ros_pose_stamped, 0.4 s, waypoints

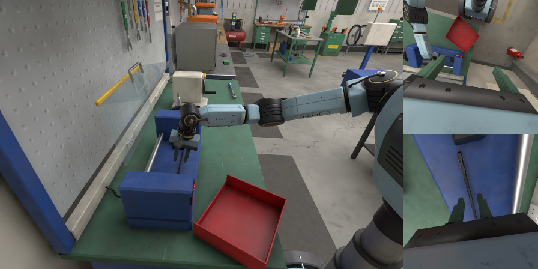R 630 -299 114, 19 0 -98, 98 1 19, 30. L 356 -18 671, 0 0 -100, 0 100 0, 110. Camera 519 354 673, 3 -83 -55, -100 -6 2
right_pose: {position: {x: 0.6296, y: -0.2990, z: 0.1140}, orientation: {x: 0.701, y: 0.707, z: 0.066, w: 0.068}}
right_gripper: {position: 0.0299}
left_pose: {position: {x: 0.3564, y: -0.0182, z: 0.6707}, orientation: {x: 0.000, y: 1.000, z: -0.001, w: 0.001}}
left_gripper: {position: 0.1100}

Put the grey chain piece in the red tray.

right_pose: {position: {x: 0.6260, y: -0.3072, z: 0.1060}, orientation: {x: 0.701, y: 0.707, z: 0.067, w: 0.068}}
right_gripper: {position: 0.0280}
left_pose: {position: {x: 0.3564, y: -0.0185, z: 0.6706}, orientation: {x: 0.000, y: 1.000, z: -0.001, w: 0.001}}
